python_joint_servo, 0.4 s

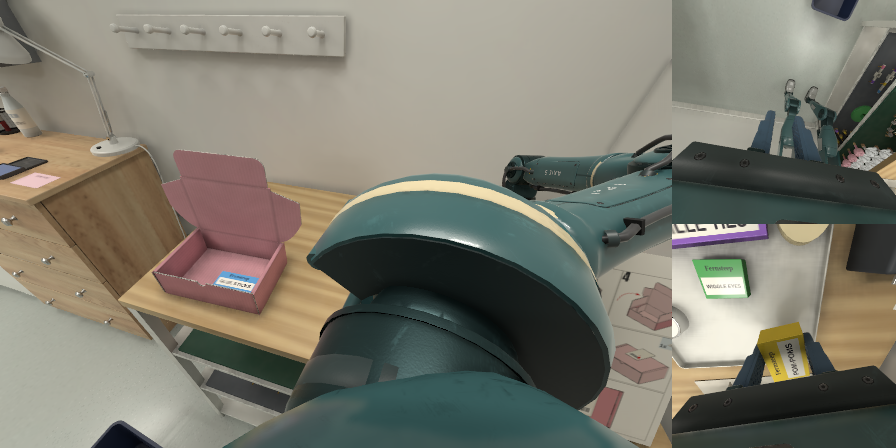R joints 83 139 -113 73 -76 73 2, -108 -684 931, -5 13 -99, -95 -30 1, 50. L joints 85 53 -85 95 97 -100 47, 438 273 1022, -24 -2 -97, 8 -100 1, 26. Torso joints 465. Base. Head -66 39. Camera 64 -78 1404, 32 -71 -63, -91 -41 0
right.servo_j([1.448, 2.430, -1.978, 1.281, -1.331, 1.274, 0.043])
right.gripper.move(0.050)
left.servo_j([1.475, 0.926, -1.488, 1.665, 1.695, -1.743, 0.828])
left.gripper.move(0.026)
torso.move(0.465)
base.move(0.000, 0.000, 0.000)
head.move(-1.150, 0.680)

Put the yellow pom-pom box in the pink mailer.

right.servo_j([1.330, 2.408, -1.725, 1.531, -1.295, 1.414, -0.126])
right.gripper.move(0.045)
left.servo_j([1.477, 0.926, -1.487, 1.665, 1.698, -1.746, 0.828])
torso.move(0.463)
